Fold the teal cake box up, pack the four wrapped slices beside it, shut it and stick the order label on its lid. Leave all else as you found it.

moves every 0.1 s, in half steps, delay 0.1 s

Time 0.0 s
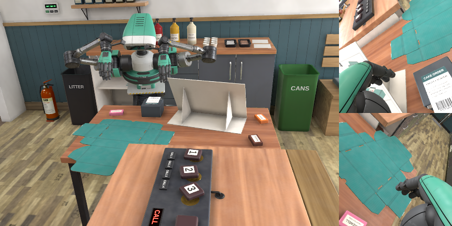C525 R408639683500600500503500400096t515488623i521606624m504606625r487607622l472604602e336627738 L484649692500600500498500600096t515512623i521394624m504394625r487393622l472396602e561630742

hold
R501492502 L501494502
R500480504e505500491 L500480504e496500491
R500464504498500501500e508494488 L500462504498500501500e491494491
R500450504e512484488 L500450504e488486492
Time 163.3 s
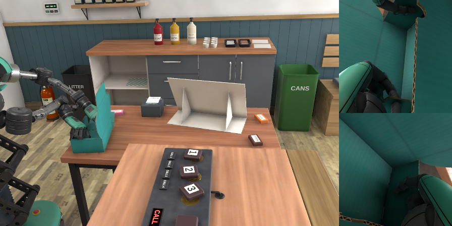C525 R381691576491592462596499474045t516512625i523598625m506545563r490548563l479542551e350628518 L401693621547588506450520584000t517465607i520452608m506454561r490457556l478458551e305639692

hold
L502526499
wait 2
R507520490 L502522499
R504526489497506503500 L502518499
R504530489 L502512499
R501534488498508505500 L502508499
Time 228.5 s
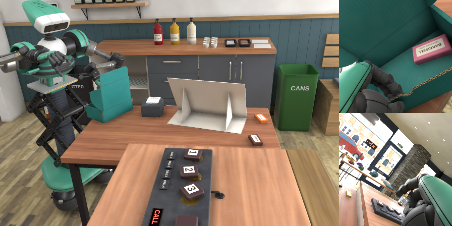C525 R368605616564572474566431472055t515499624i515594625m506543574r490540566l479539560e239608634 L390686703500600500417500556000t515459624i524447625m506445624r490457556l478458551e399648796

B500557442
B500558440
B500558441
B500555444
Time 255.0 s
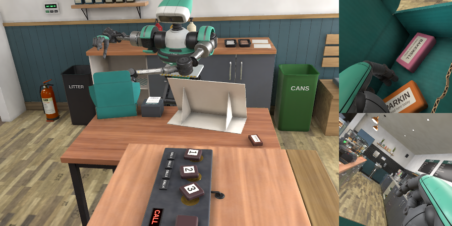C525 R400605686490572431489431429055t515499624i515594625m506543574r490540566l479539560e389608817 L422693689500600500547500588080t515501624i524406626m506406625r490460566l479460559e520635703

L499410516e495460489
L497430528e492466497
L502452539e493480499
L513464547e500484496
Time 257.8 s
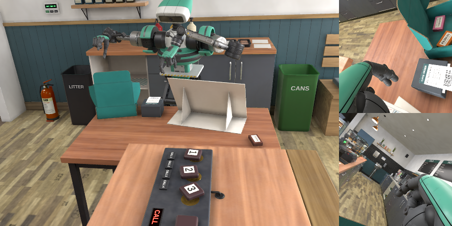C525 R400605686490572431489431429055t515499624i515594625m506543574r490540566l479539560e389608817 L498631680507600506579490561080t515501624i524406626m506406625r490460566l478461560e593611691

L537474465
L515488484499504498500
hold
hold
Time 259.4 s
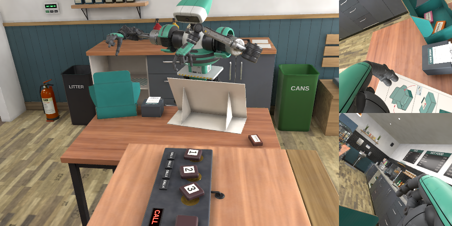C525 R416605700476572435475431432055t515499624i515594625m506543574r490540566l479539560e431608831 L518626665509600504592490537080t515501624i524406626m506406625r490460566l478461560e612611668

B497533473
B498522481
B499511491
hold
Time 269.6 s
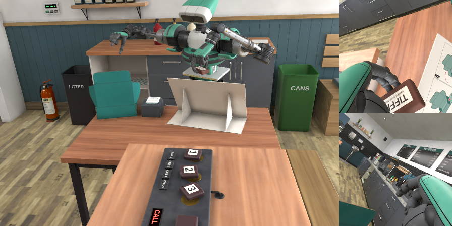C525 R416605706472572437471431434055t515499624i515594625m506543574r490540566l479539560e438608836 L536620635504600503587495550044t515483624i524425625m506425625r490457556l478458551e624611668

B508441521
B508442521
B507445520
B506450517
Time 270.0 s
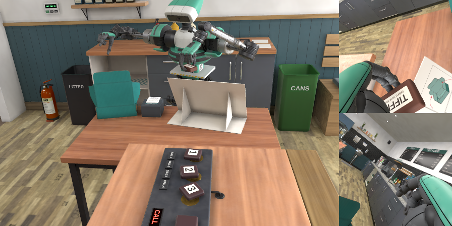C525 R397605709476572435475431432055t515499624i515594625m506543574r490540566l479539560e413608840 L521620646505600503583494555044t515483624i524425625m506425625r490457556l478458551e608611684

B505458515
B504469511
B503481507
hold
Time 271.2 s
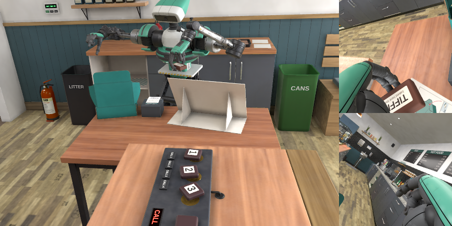C525 R382605710480572434478431431055t515499624i515594625m506543574r490540566l479539560e391608842 L509620653504600503581494559044t515483624i524425625m507425625r490457556l478458551e594611695

hold
L483506521500494500500
L465516544500486500500
L450522563501482497500
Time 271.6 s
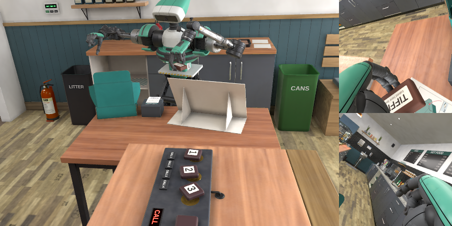C525 R383605710480572434478431431055t515499624i515594625m506543574r490540566l479539560e391608842 L508620654504600504580494560044t516483624i524425625m507425625r490457556l478458551e594611695

L441526573501478497500
L437530578502476499500
L434534577502478499500
L433536575500480500500
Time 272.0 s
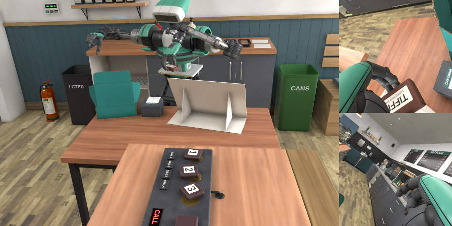C525 R383605710480572434478431431055t515499624i515594625m506543574r490540566l479539560e391608842 L496626669505600505569493572044t516483624i524425625m507425625r490457556l478458551e588612692

L432536573500480500500e431500474
L431538569500480500500e423500476
L427542566500482500500t500488498e411504479
L425544563500484500500
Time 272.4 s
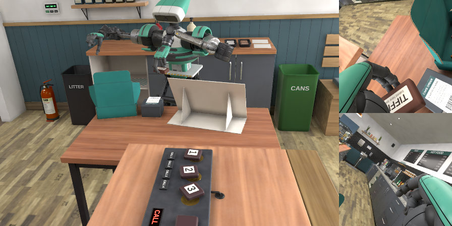C525 R383605710480572434478431431055t515499624i515594625m506543574r490540566l479539560e391608842 L481634684504600505558493581044t516483624i524425625m507425625r490457556l478458551e573612686

L426546560501486502500
L425550557499488503500
L424552550498490501500
L422554545498492501500
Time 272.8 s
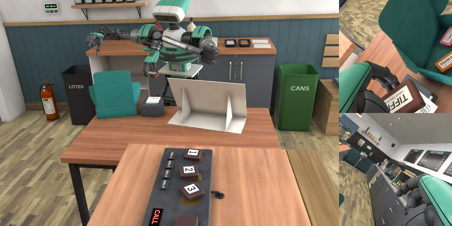C525 R383605710480572434478431431055t515499624i515594625m506543574r490540566l479539560e391608841 L465645697503600505549494587044t516483624i524425625m507425625r490457556l478458551e553615684

L422558540496494502500e415516517
L421560534495498504500e424516522
L421562525495500504500e430520525
L420562513497502503500e437522527
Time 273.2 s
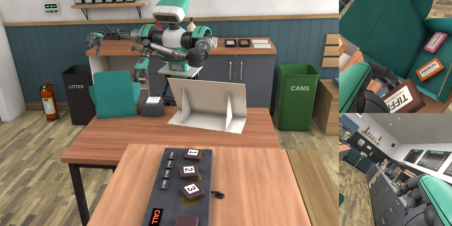C525 R382605710479572434478431431055t515499624i515594625m506543574r490540566l479539560e391608842 L448657705502600503545496589044t516484624i524425625m507425625r490457556l478458551e534619687

L421560496497504503500
L424550469497504503500
L428540445
L441528439
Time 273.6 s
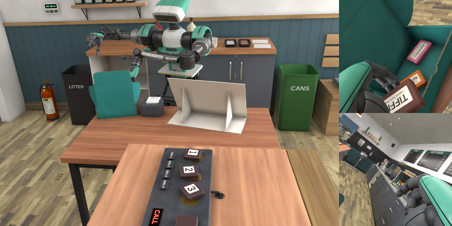C525 R383605710480572434478431431055t515499624i515594625m506543574r490540566l479539560e391608842 L431670704501600501547499588044t516484624i524425625m507425625r490457556l478458551e522624692

L457518449
L477508469
L493500485t499488498
hold
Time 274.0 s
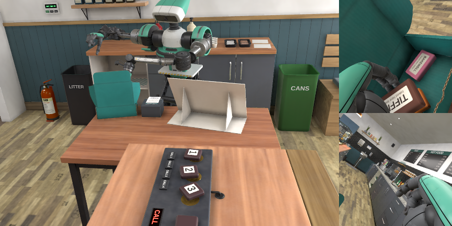C525 R382605710480572434478431431055t515499624i515594625m506543574r490540566l479539560e391608842 L421674694500600501547499588044t516484624i524425625m507425625r490457556l478458551e517625695

L502498499498500501500
hold
L501502497e501494497
L502518490e504500498
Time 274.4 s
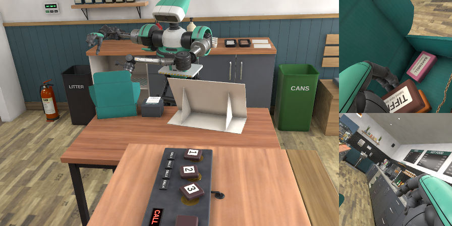C525 R383605710480572434478431431055t515499624i515594625m506543574r490540566l479539560e391608842 L421674694500600500547500588044t515484624i524425625m507425625r490457556l478458551e517625695

L504538480t502487499
L507552477
L505558478
L503550488
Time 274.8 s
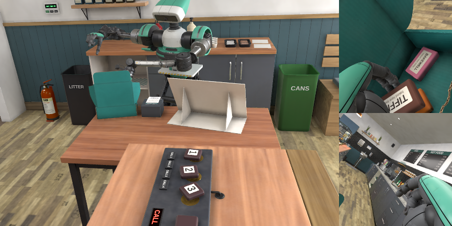C525 R383605710480572434478431431055t515499624i515594625m506543574r490540566l479539560e391608842 L422681691500600500547500588044t515484624i524425625m507425625r490457556l478458551e518627695

L502538495
L500530500
L500522500
L500512500
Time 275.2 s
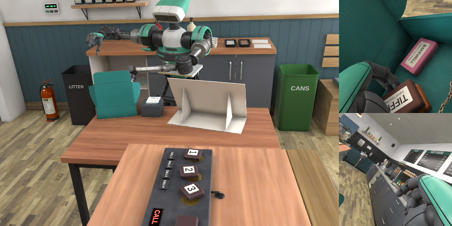C525 R383605710480572434478431431055t515499624i515594625m506543574r490540566l479539560e391608842 L422691689500600500547500588044t515484625i524425625m507425625r490457556l478458551e519632696

L500504500
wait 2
Lt500494499i500503499m500503499
Lt501500500i500501500m500501500
Lt500501500i500499500m500499500
Lt500501500i500498500m500498500
Lt500502500i500497500m500497500
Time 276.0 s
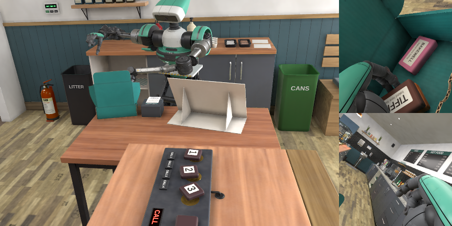C525 R383605710480572434478431431055t515499624i515594625m506543574r490540566l479539560e391608842 L422692689500600500547500588046t515485625i524424625m507424625r490457556l478458551e518633697

Lt500503500i500497500m500497500
Lt500507500i500492500m500492500r500502504l500501503
Lt500512500i500487500m500487500
Lt500513500i500486500m500485500r500502507l501502506
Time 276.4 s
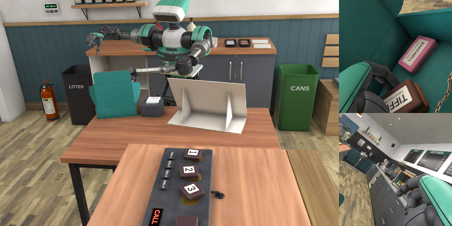C525 R383605710480572434478431431055t515499624i515594625m506543574r490540566l479539560e391608842 L422692689500600500547500588057t515490625i524418625m507418625r490458557l478459552e518633697

Li500490500r500500504l500501504
Lt500504500r500500504l500500503
Lr500500502l500500502
Lr500500502
Lr500500502
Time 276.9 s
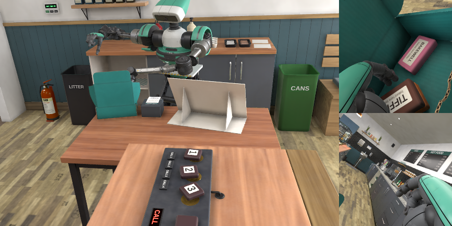C525 R383605710480572434478431431055t515499624i515594625m506543574r490540566l479539560e391608842 L422692689500600500547500588080t515501625i524406625m507405625r490459564l478460557e518633697

L501484502l501500501e500486496
L500456504r500501501
L501432511r500501501
L500416520l500501501
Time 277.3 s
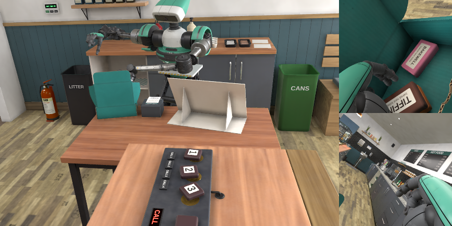C525 R383605710480572434478431431055t515499624i515594625m506543574r490540566l479539560e391608842 L422686690500600500547500588080t515501625i524406625m507405625r490459565l479460559e518630696

L499424527
L499448531
L510468542e497482497
L534474555
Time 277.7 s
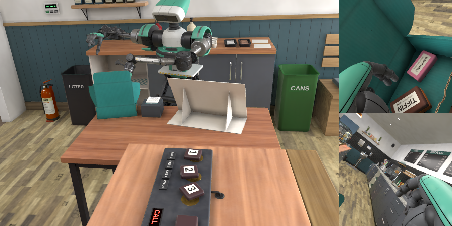C525 R383605710480572434478431431055t515499624i515594625m506543574r490540566l479539560e391608842 L422673696500600500547500588080t515501625i524406625m507405625r490460566l478461559e518625695

L552470555
L559460543502500499500
L557442522504500498500
L548420500508498498500e533466481
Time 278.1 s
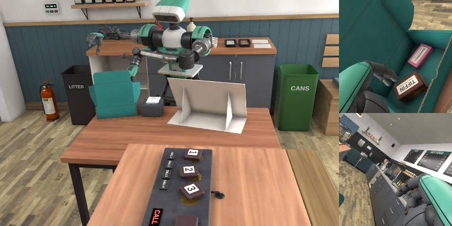C525 R383605710480572434478431431055t515499624i515594625m506543574r490540566l479539560e391608842 L433665706499600500547500588080t515501625i524406625m507405625r490460566l478461559e522623692

L542406481508498498500
L540400468508498498500
L545406459508496498500
L551410452507494501500e547462483
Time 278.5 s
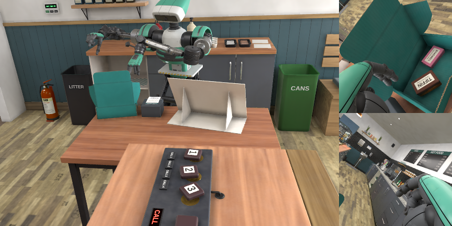C525 R383605710480572434478431431055t515499624i515594625m506543574r490540566l479539560e391608842 L442646702500600506545495589080t515501625i524406625m507405625r490460566l478461559e530616688

L555418446505494502500e561446483
L558426440505494502500e564452486
L564436433503492501500e566470490
L568450427503492501500e565486492
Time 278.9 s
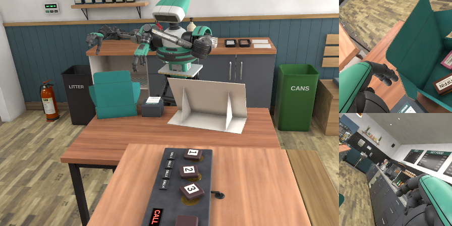C525 R383605710480572434478431431055t515499624i515594625m506543574r490540566l479539560e391608842 L454629690498600510541492591080t515501625i524406625m507405625r490460566l478461559e542606685

L568458423503490503500e568494495
L571468419502490504500e572498498
L571474419499490503500
L573484418499488503500
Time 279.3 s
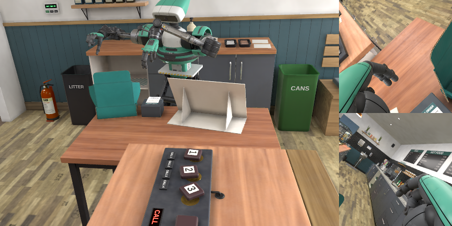C525 R383605710480572434478431431055t515499624i515594625m506543574r490540566l479539560e391608842 L469621674495599511535492593080t515501625i524406625m507405625r490460566l478461559e557604684

L572492416499488503500
L571498415499488503500
L571504415499488503500
L571510415497488503500e554510513
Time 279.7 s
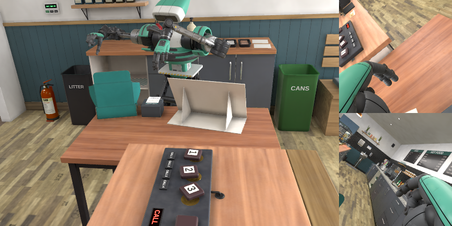C525 R383605710480572434478431431055t515499624i515594625m506543574r490540566l479539560e391608842 L484619656492599510527493596080t515501625i524406625m507405625r490460566l478461559e570606685

L565510422497488503500e545506512
L553508434496490502500e534504511
L535506457498494501500
L516504482
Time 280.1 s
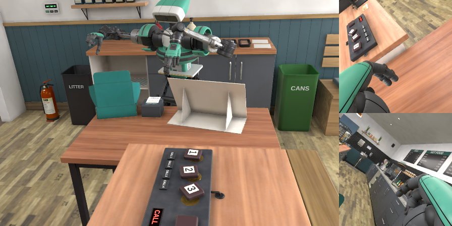C525 R383605710479572434478431431055t515499624i515594625m506543574r490540566l479539560e391608842 L497621640489599508519495598080t515501625i524406625m507405625r490460566l478461559e580608688

hold
hold
hold
hold
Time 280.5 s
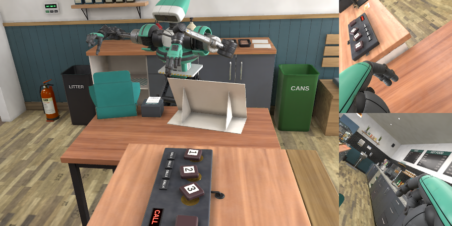C525 R383605710480572434478431431055t515499624i515594625m506543574r490540566l479539560e391608842 L498622639489599508519495598080t515501625i524406625m507405625r490460566l478461559e581608689

hold
B499503498
B496509494
B494516489
B491522485
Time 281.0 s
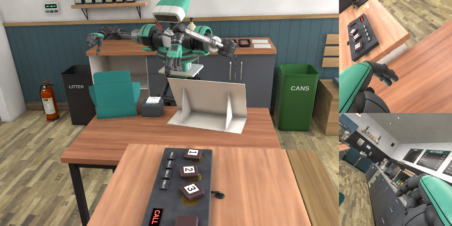C525 R383606711479572434477431432055t515499624i515594625m506543574r490540566l479539560e393608842 L498622639490599508520495598080t515501625i524406625m507405625r490460566l478461559e582608688

B489528481
B487534477
B486539474
B484542471
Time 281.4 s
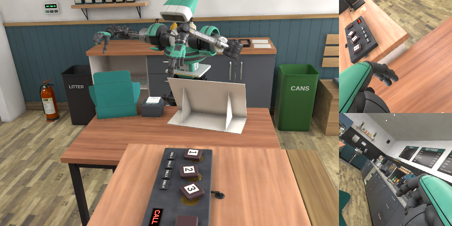C525 R393605718475572435473431433055t515499624i515594625m506543574r490540566l479539560e409608847 L503622639490599508526495596080t515501625i524406625m507405625r490460566l478461559e588608683

B483546468
B482549466
B481551465
B481552465
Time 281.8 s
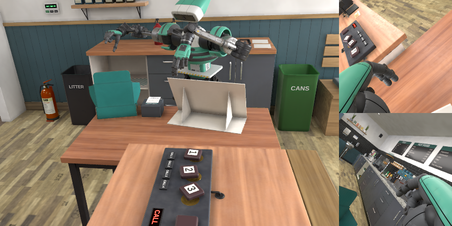C525 R407605726469572438467431436055t515499624i515594625m506543574r490540566l479539560e435608854 L509622637491599509535495593080t515501625i524406625m507405625r490460566l478461559e598608673

B481553464
B481552465
B481550466
B482548467
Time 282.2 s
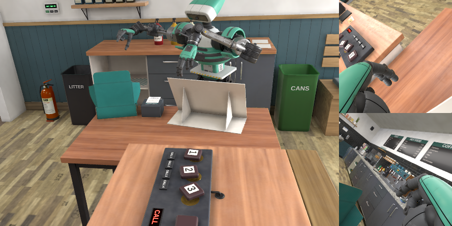C525 R425605734462572442461431440055t515499624i515594625m506543574r490540566l479539560e465608858 L517622634492599510545495589080t515501625i524406625m507405625r490460566l478461559e608608661

B483545469
B484541472
B486537475
B488532478
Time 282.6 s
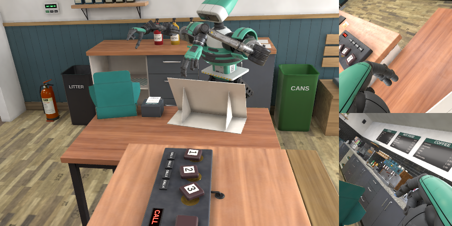C525 R440605739457572445456431443055t515499624i515594625m506543574r490540566l479539560e492608859 L523622631492599511553495585080t515501625i524406625m507405625r490460566l478461559e616608649

B490526482
B492519487
B495513491
B498507495
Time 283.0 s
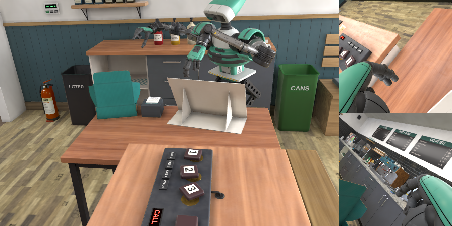C525 R449605741455572448453431446055t515499624i515594625m506543574r490540566l479539560e508608858 L526622629493599511557495582080t515501625i524406625m507405625r490460566l478461559e621608642

hold
hold
hold
hold
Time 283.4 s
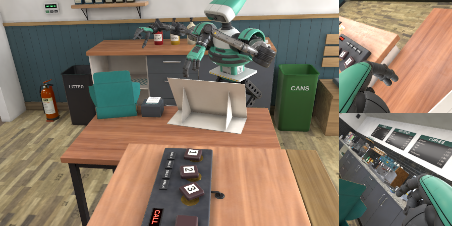C525 R448605741454572448452431446055t515499624i515594625m506543574r490540566l479539560e510608858 L525622629493599511557495582080t515501625i524406625m507405625r490460566l478461559e621608641

hold
hold
hold
hold
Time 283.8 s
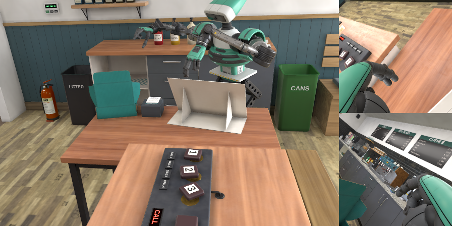C525 R449605741454572448452431446055t515499624i515594625m506543574r490540566l479539560e510608858 L526622629493599511557495582080t515501625i524406625m507405625r490460566l478461559e621608641

L510510478499492503500
L522520452497482503500
L535530429496474506500
L541538417496470506500
